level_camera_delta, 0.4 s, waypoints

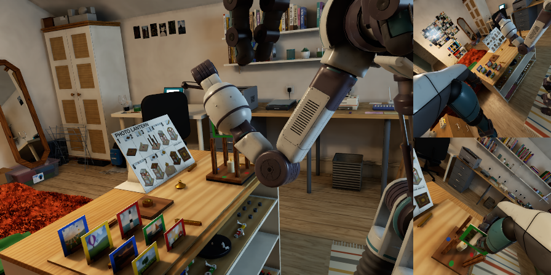R 40 285 1334, 8 100 4, 46 -8 89, 0, tips 22 49 153, 34 66 154, 9 64 154. L 94 -4 292, 0 100 0, 59 0 -81, 119, tips 22 14 152, 30 -130 154, 6 -130 154. Base. Camera 568, -2 25 97, 100 8 0

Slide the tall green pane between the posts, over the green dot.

R502500500501498502500t502521492i498492497m498488493 L500500500
